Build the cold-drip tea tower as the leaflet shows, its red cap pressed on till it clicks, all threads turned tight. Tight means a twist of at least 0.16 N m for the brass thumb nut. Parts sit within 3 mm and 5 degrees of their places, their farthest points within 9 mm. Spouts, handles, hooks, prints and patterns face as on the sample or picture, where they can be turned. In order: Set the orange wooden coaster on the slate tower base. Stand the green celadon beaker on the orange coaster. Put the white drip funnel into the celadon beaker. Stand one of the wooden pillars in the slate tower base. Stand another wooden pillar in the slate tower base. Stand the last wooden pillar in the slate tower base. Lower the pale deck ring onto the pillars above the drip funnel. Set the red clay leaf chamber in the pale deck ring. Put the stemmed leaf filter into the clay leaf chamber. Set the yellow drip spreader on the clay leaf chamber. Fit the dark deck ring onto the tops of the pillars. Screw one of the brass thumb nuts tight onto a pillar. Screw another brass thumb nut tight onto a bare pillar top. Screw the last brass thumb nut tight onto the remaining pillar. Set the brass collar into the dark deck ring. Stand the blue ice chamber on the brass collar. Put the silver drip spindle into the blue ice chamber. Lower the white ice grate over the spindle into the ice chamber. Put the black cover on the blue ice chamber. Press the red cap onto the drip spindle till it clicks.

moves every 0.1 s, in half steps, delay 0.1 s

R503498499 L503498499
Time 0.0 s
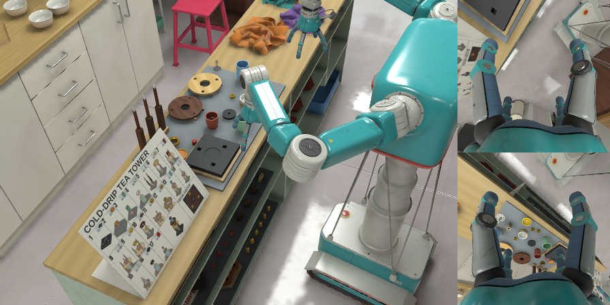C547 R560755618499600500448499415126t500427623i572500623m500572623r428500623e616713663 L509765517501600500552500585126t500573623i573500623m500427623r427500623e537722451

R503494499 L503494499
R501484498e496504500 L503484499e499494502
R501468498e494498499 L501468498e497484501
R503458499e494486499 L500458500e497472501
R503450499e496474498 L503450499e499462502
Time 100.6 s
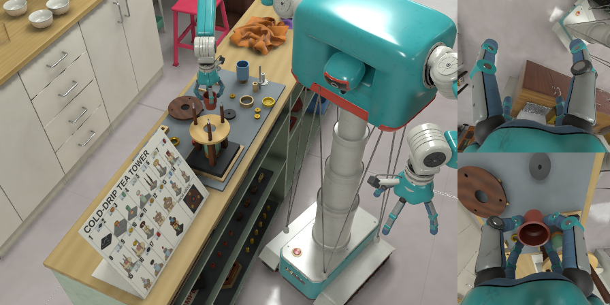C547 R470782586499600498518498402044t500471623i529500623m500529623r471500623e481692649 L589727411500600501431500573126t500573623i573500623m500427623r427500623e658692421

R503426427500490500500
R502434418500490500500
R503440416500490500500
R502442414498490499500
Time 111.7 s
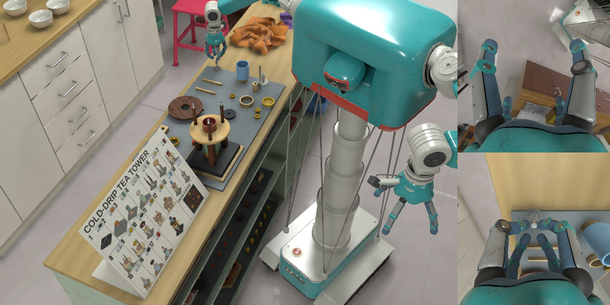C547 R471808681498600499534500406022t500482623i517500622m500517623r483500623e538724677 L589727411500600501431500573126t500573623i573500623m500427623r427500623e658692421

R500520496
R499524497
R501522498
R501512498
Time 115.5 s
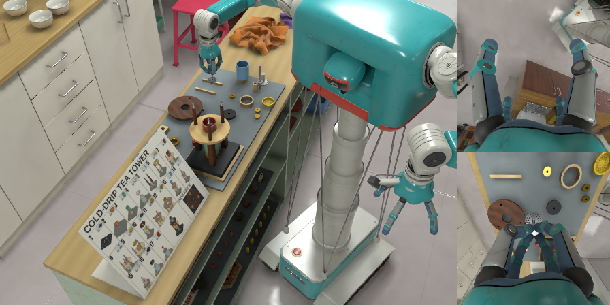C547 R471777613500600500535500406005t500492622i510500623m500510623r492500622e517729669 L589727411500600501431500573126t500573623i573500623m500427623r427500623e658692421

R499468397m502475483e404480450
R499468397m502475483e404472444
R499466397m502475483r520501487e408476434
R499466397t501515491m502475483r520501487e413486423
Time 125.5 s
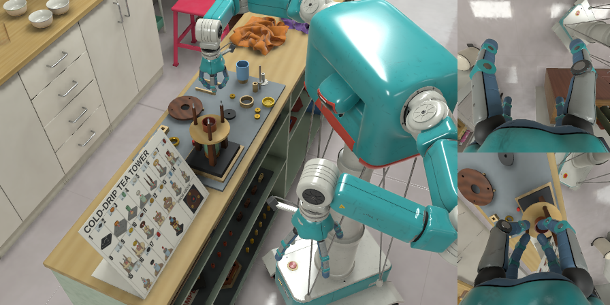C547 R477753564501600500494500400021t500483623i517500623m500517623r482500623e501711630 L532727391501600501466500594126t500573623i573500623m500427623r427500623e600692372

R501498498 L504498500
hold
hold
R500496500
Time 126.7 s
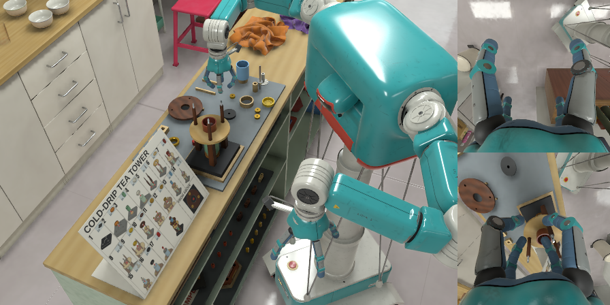C547 R483759572500600500496500400050t500468623i531500623m500531623r469500624e508711637 L531727391501600501466500594126t500573623i573500623m500427623r427500623e598692372

R558554567500492500500t500496500
R556554568499492502500
R556554568499492502500
R557554566500492500500
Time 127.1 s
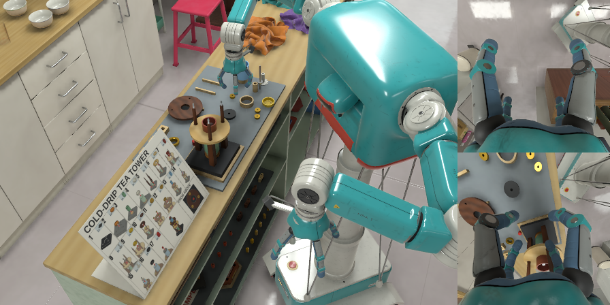C547 R495772586499600500502500400064t500461623i539500623m500539623r461500623e523704649 L531727391501600501466500594126t500573623i573500623m500427623r427500623e598692372

R558554567500492500500
R558554568500492500500
R558554568502492501500
R557554566501492503500
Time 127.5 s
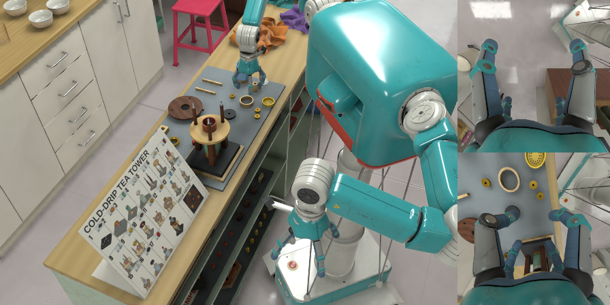C547 R508784600500600500508500400065t500461623i539500623m500539623r461500623e533692654 L531727391501600501466500594126t500573623i573500623m500427623r427500623e598692372

R557556566499492502500
R555558565500492500500
R553562560500492500500
R543574547500494500500
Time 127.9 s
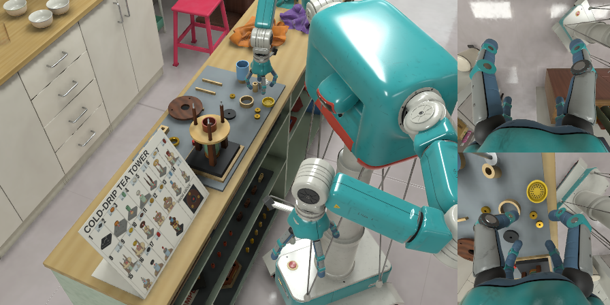C547 R519797613499600500514500401065t500461623i539500623m500539623r461500623e537686655 L531727391501600501466500594126t500573623i573500623m500427623r427500623e598692372

R531582535500496500500
R516572518
R506554507
R500528500
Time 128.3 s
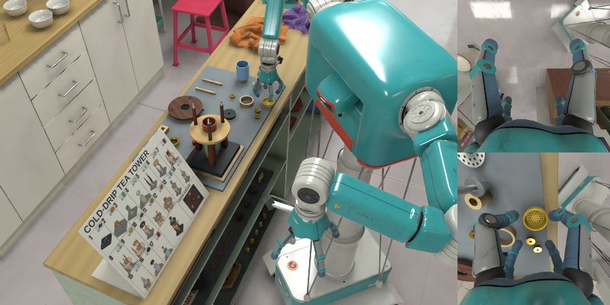C547 R524813620499600499517499401065t500461623i539500623m500539623r461500623e542699658 L531727392501600501466500594126t500573623i573500623m500427623r427500623e598692372

hold
hold
hold
hold
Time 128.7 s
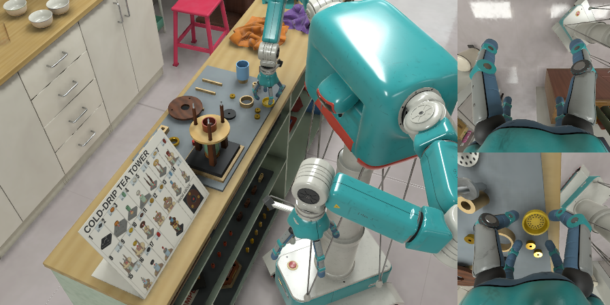C547 R524815620499600499517500401065t500461623i539500623m500539623r461500623e543703658 L531727391501600501466500594126t500573623i573500623m500427623r427500623e598692372

hold
hold
R503512499
R505524498
R505530498
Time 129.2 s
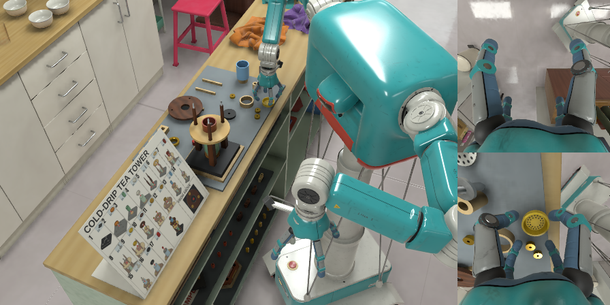C547 R525817619499600499517500401065t500461623i539500623m500539623r461500623e543704659 L531727391501600501466500594126t500573623i573500623m500427623r427500623e598692372

R503526499
R503516499
hold
hold
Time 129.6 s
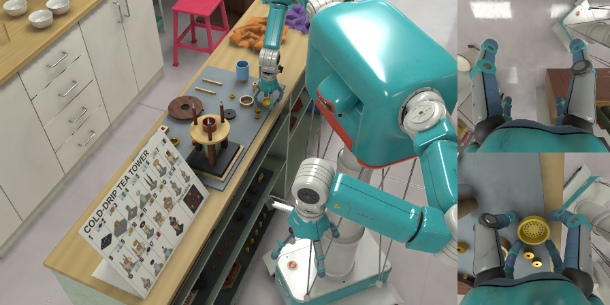C547 R525822619499600499517500401065t500461623i539500623m500539623r461500623e545710658 L531727391501600501466500594126t500573623i573500623m500427623r427500623e598692372

hold
Rt500505500i495500500m500495500r505500500
hold
Ri495500500m500495500r505500500
Rt500505500i495500500m500495500r506500500
Rt500505500i495500500m500495500r506500500
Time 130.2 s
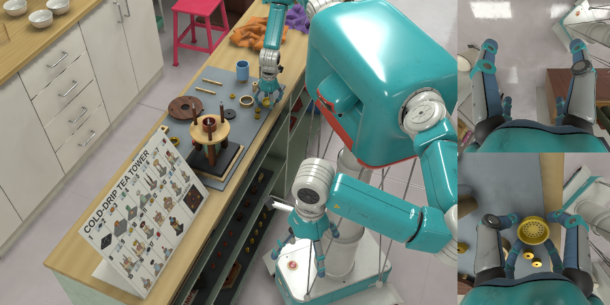C547 R525822619499600499517500401056t500465623i535500623m500535623r465500624e545710658 L531727391501600501466500594126t500573623i573500623m500427623r427500623e598692372

Ri495500500m500495500r506500500
Rt500505500i495500500m500495500r506500500
Rt500501500i499500500m500499500r502500499
Rt500507498i490500497m500490497r511500496
Rt500513495i480500492m500480492r521500491
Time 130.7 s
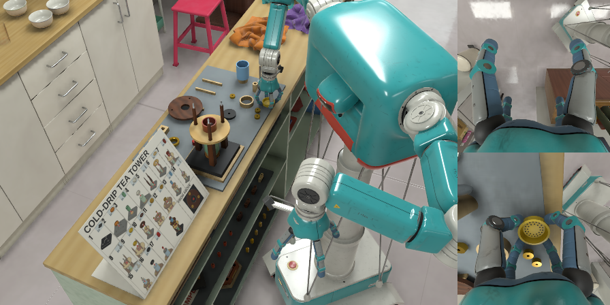C547 R525822619499600499517500401048t500470623i531500624m500531624r470500624e545710658 L531727391501600501466500594126t500573623i573500623m500427623r427500623e598692372

Rt500518493i474500489m500474489r526500489
Rt500517493m500476489r525500489
R500486500i476500490m500476490
R500464500
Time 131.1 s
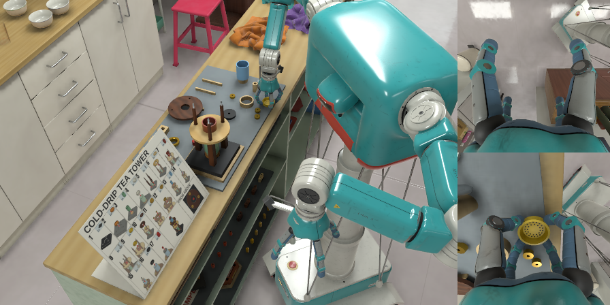C547 R525822619499600499517500401044t500471623i529500623m500529623r471500623e545710658 L531727391501600501466500594126t500573623i573500623m500427623r427500623e598692372

R500434500
R500408500
R497394497
R493388491500498500500
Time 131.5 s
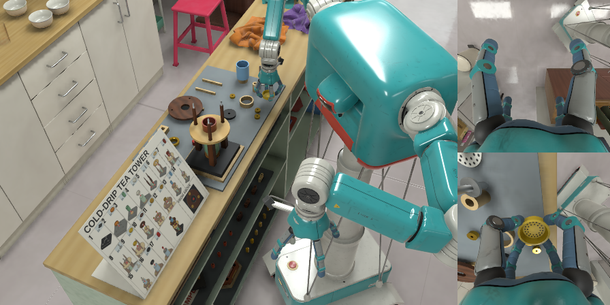C547 R525809619499600499517500401044t500471623i529500623m500529623r471500623e542697658 L531727392501600501466500594126t500573623i573500623m500427623r427500623e598692372

R484394476
R470406459500498500500
R455422443500496500500
R445436431500496500500
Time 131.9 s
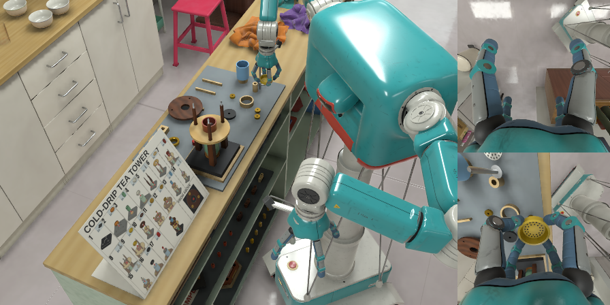C547 R522787614499600500518500402044t500471623i529500623m500529623r471500623e536673651 L531727391501600501466500594126t500573623i573500623m500427623r427500623e598692372

R441446425498496499500
R440452422498494499500
R441454420498494499500e486630527
R441454420498496499500e463644504
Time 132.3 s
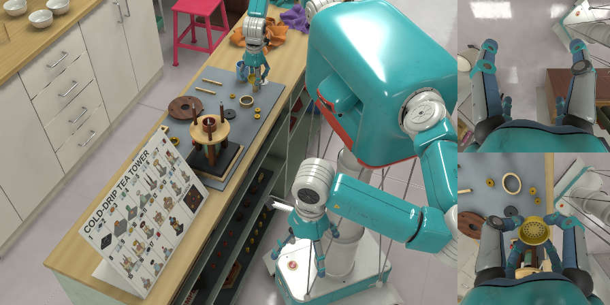C547 R510775599499600500522500402044t500471623i529500623m500529623r471500623e535680653 L531727391501600501466500594126t500573623i573500623m500427623r427500623e598692372

R443452421500496500500e441628479
R440452417502494501500e418602452
R441454420500494500500e416578438
R439452419500494500500
